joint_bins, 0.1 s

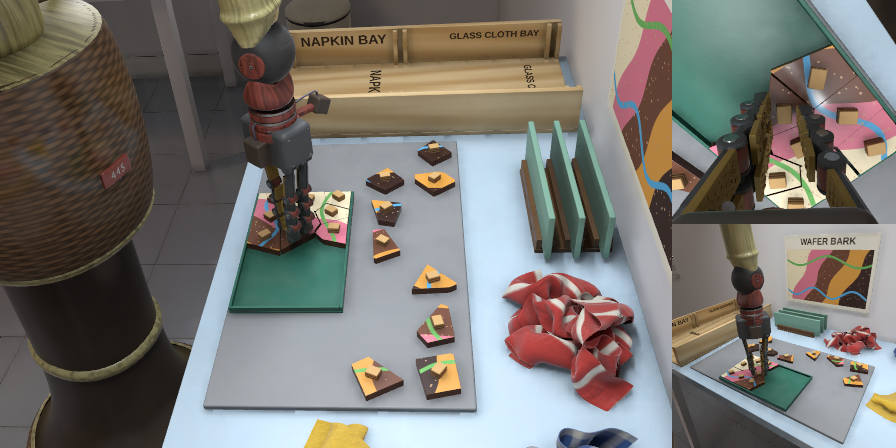R joints -9 27 45 101 -1 7 117, 456 71 51, 0 0 -100, -95 30 0, 22. Torso joints 372. Camera 970 -654 768, -40 66 -64, 89 45 -9

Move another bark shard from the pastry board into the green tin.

128 126 126 129 128 131 119 42 128
